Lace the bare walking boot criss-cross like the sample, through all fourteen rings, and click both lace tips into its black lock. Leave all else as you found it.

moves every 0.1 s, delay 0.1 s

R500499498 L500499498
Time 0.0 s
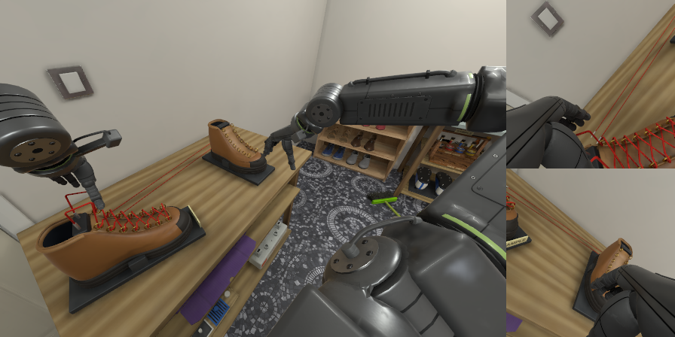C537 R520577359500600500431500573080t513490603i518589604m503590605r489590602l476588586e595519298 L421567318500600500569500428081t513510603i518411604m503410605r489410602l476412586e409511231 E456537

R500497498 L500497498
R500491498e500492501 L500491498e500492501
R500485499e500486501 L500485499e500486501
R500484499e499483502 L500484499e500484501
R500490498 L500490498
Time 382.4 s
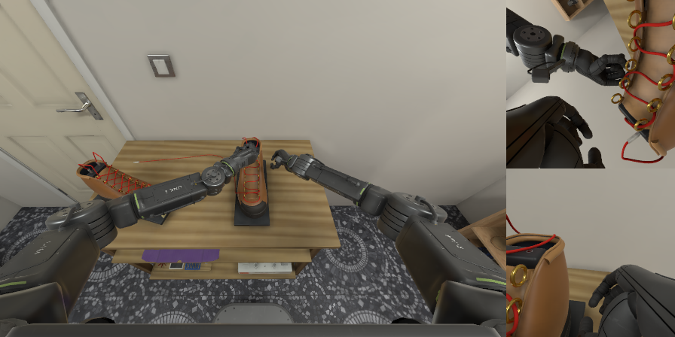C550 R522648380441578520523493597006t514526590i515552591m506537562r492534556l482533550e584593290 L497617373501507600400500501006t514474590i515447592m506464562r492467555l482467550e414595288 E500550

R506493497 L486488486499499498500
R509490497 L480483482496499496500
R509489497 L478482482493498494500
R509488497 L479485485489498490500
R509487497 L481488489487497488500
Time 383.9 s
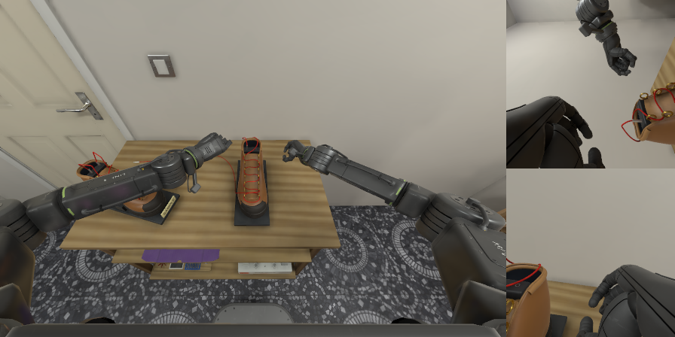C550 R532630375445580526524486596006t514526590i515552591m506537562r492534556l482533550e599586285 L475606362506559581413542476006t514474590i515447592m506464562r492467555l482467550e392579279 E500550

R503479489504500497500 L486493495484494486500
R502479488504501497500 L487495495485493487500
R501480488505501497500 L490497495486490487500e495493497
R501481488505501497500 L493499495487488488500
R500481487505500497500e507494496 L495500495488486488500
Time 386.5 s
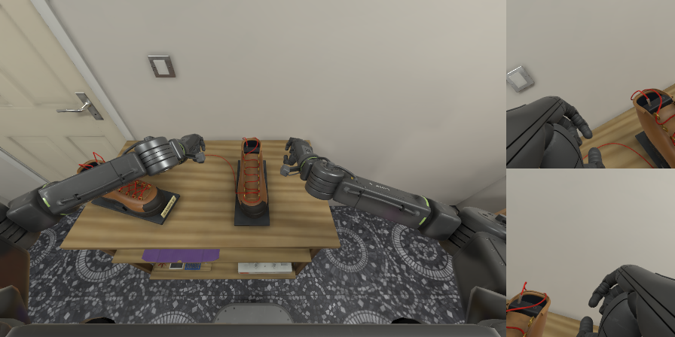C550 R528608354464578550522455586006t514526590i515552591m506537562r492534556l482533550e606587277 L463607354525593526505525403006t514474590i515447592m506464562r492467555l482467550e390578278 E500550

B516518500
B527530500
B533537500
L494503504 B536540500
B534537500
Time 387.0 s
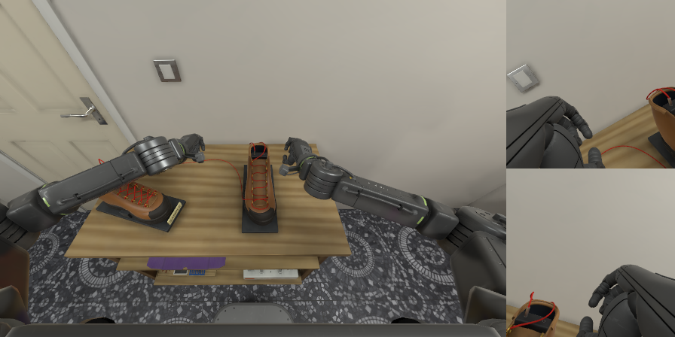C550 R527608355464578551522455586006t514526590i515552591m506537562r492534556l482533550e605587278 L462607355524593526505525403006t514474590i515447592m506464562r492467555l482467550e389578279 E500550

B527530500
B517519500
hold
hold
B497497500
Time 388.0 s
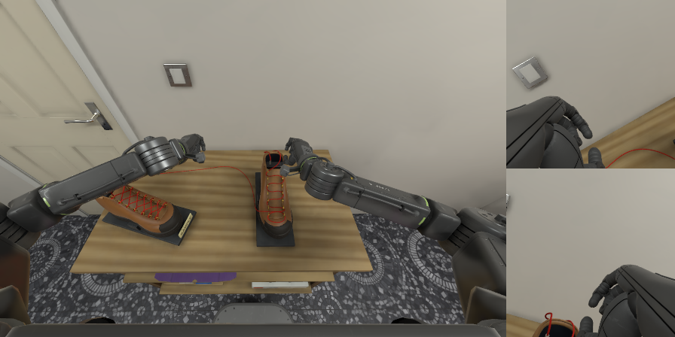C550 R528608355464578551522455586006t514526590i515552591m506537562r492534556l482533550e606587277 L463607354525593526505525403006t514474590i515447592m506464562r492467555l482467550e390578278 E500550

L498500500
hold
hold
hold
hold
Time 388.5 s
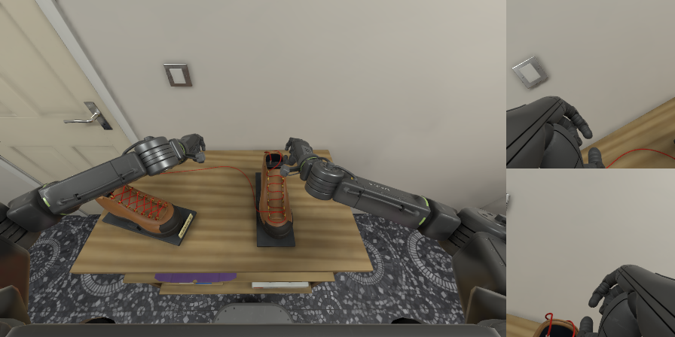C550 R528608354464578550522455586006t514526590i515552591m506537562r492534556l482533550e607587277 L463607354525593526505525403006t514474590i515447592m506464562r492467555l482467550e390578278 E500550

hold
hold
hold
hold
hold
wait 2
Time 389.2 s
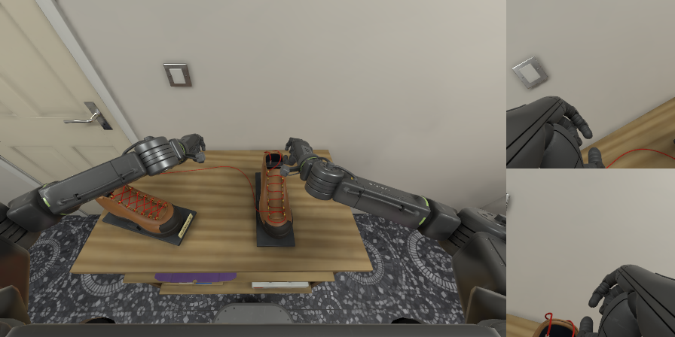C550 R528608355464578550522455586006t514526590i515552591m506537562r492534556l482533550e606587277 L463607354525593526505525403006t514474590i515447592m506464562r492467555l482467550e390578278 E500550

B499499500
B497497500
B496496500
B497496500
R501497498 L499498501500501501500 B501501500
R500491500 L491498510499504502500
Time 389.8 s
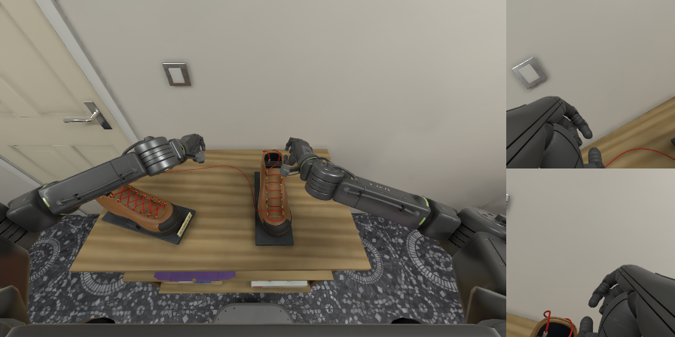C550 R528608354464578551522455586006t514526590i515552591m506537562r492534556l482533550e606587277 L463607354525593526505525403006t514474590i515447592m506464562r492467555l482467550e390578278 E500550

R497483502 L481497521497508504500
R497473501 L472495530496512506500
R501466497 L470490534496515507500
R502462496 L467489537496515507500
R501461498e501482510 L466491539496513507500
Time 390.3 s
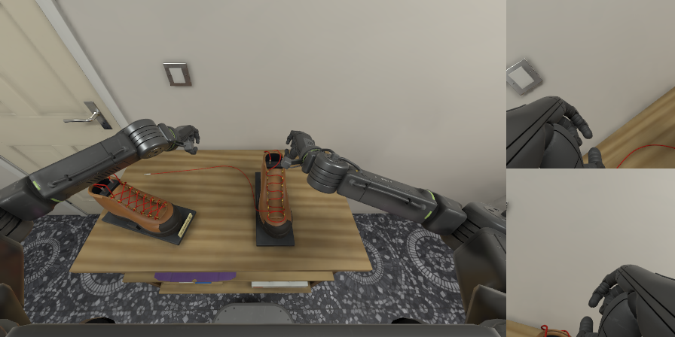C550 R528600354464579550522455586006t514526590i515552591m506537562r492534556l482533550e607584278 L455606363521596518490521403006t514474590i515447592m506464562r492467555l482467550e390573279 E500550

R500461500e501480511 L466495540497507507500
R500461500 L467499538497500507500
R500461499 L469503535497492507500
R501461498 L472505532497486507500
R500461498 L473507531497482507500
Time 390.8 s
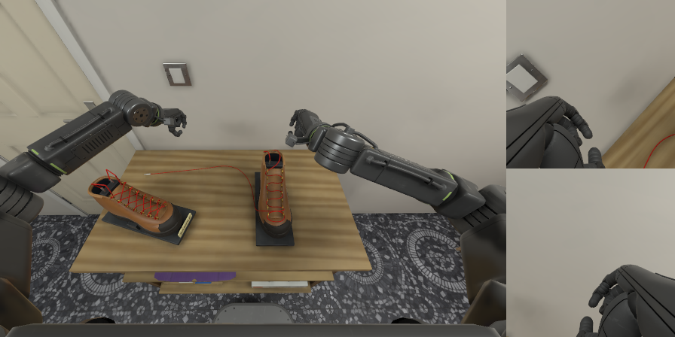C550 R528582354464579550522455586006t514526590i515552591m506537562r492534556l482533550e608576282 L440604381513599511481513403006t514474590i515447592m506464562r492467555l482467550e395568287 E500550

R500462498 L474507530498481506500
R500465499e498482509 L476507528498482506500
R500470499e498482508 L479506524498485505500
R501478499e500484505 L485505517499489504500
R501485498e500488503 L491503509499492503500
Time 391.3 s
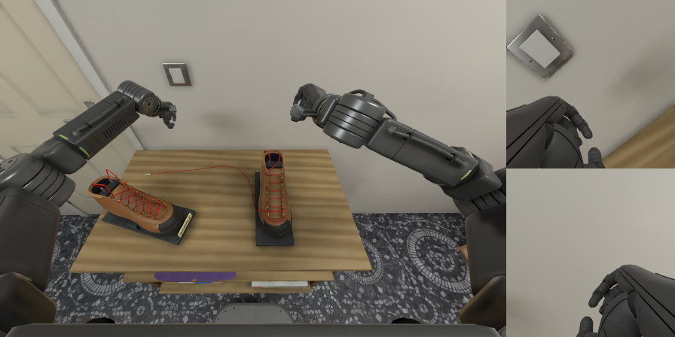C550 R528566354464578550522455586006t514526590i515552591m506537562r492534556l482533550e606568287 L428607395502600508506508400006t514474590i515447592m506464562r492467555l482467550e405567296 E500550

L496501503
hold
hold
hold
hold
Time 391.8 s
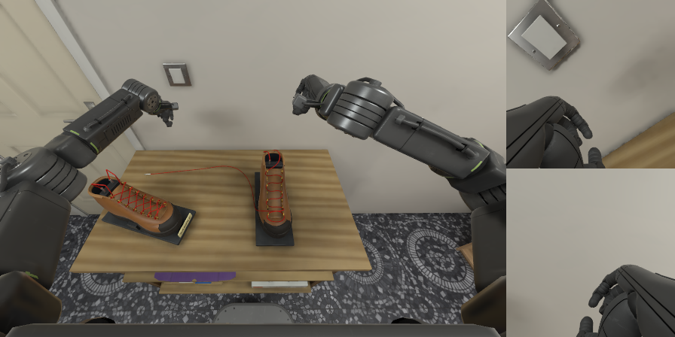C550 R528563354464578550522455586006t514526590i515552591m506537562r492534556l482533550e607565287 L425609398499600507512507401006t514474590i515447592m506464562r492467555l482467550e408567298 E500550

hold
R500500499
R500502499e499503501 L500502498e502501502
R500507499e499508501 L500507499e502506502
R500513499e499514501 L500513499e502513502
R500519499e499520500 L501519499e502520502
R500524499e499525500 L501523499e502525501
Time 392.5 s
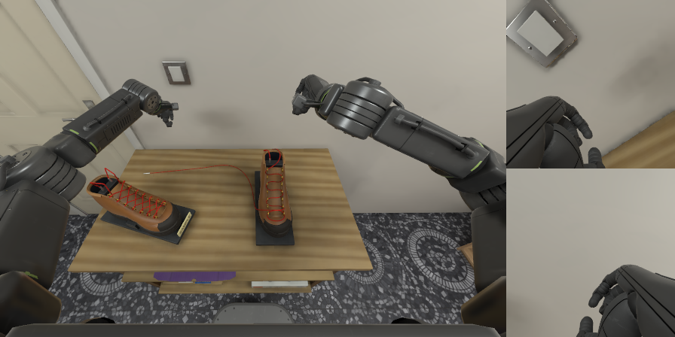C550 R528563354464578550522455586006t514526590i515552591m506537562r492534556l482533550e607564287 L425609398499600507512507401006t514474590i515447592m506464562r492467555l482467550e408566299 E500550

R500529498e500529500 L501528498e503528501
R501531498e500530499 L500531498e503529501
R501530498e500529499 L500530498e503528501
R500528499e500527500 L500527499e503527501
R500526499e499527501 L500525499e503527502
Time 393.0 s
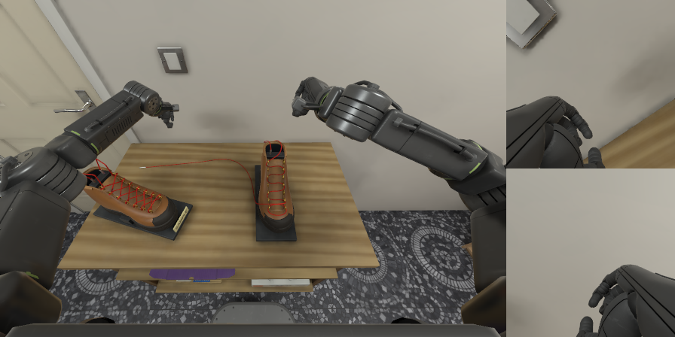C550 R528564354464578551522455586006t514526590i515552591m506537562r492534556l482533550e607565287 L426610398499600507512507401006t514474590i515447592m506464562r492467555l482467550e408567298 E500550

R500525499e499527501 L500525499e502527501
R500525499e499527501 L500525498e502527501
R500526498e499527500 L501525498e502527501
R500526498e499527500 L501526498e502527501
R500526498e500527500 L501526499e503527501
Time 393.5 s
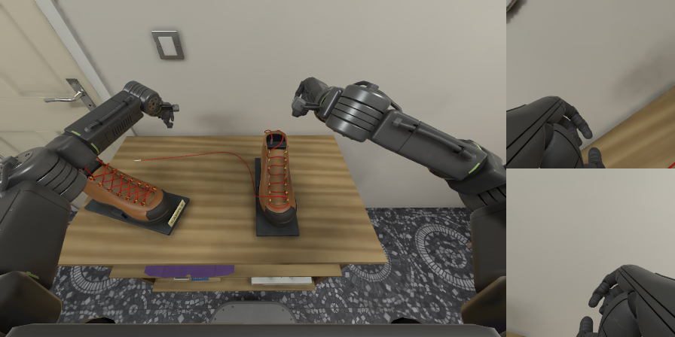C550 R528564354464578551522455586006t514526590i515552591m506537562r492534556l482533550e607565287 L425610398499600507512507401006t514474590i515447592m506464562r492467555l482467550e408567298 E500550

R501524499e499526501 L500524499e502526502
R501526499e499527500 L500525499e502527501
R500526499e499527500 L500526498e502527501
R500524499e499525501 L500524498e502525501
R500523499e499525501 L500524499e502525501
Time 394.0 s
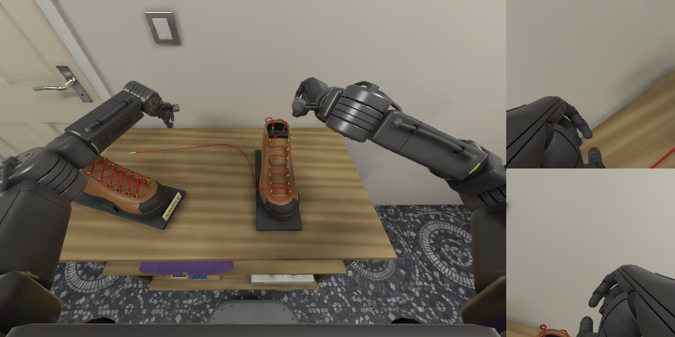C550 R528565354464578550522455586006t514526590i515552591m506537562r492534556l482533550e607566287 L426610398499600507512507401006t514474590i515447592m506464562r492467555l482467550e408567299 E500550

R500524499e499526501 L500524499e502526502
R500527499e499528500 L500527499e502528501
R500526499e499527500 L501525499e502527501
R500526499e500527500 L501525499e502526501
R500523498e499525501 L501522498e502525501
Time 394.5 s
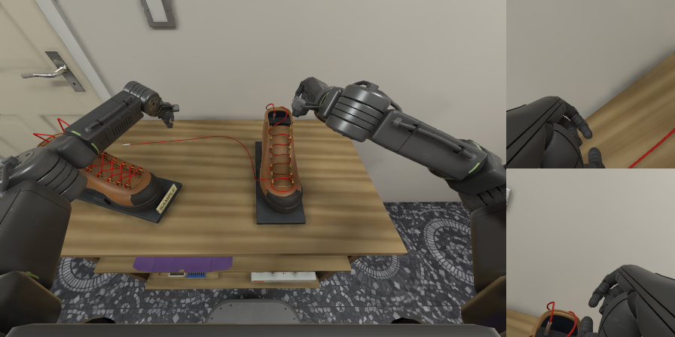C550 R528564354464578550522455586006t514526590i515552591m506537562r492534556l482533550e607565287 L425610398499600507512507401006t514474590i515447592m506464562r492467555l482467550e408567299 E500550

R501519498e499523501 L500519498e501523501
R500513499e499517501 L500513499e501518501
R500508499e500509501 L500507499
Re499504501
hold
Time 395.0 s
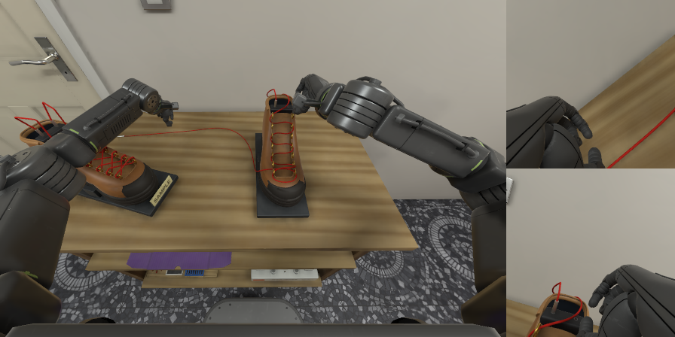C550 R528563354464578550522455586006t514526590i515552591m506537562r492534556l482533550e607564287 L426608398499600507512507401006t514474590i515447592m506464562r492467555l482467550e408566299 E500550

hold
L500500499
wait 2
L500503498
L500509497
L500516496501499500500
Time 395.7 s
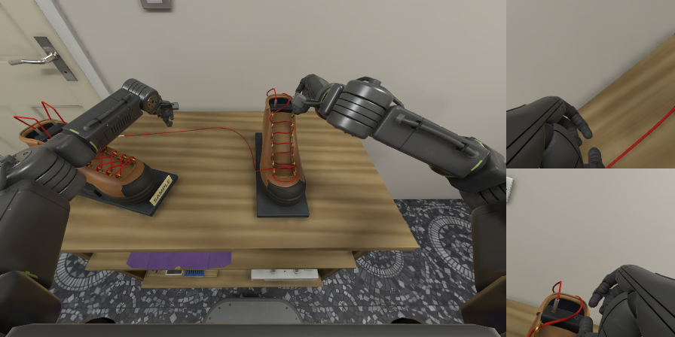C550 R528563354464578550522455586006t514526590i515552591m506537562r492534556l482533550e607564287 L425609398499600507512507401006t514474590i515447592m506464562r492467555l482467550e408566299 E500550

L500521495
L500521495
L500518496500499500500
L500513497
L501509498
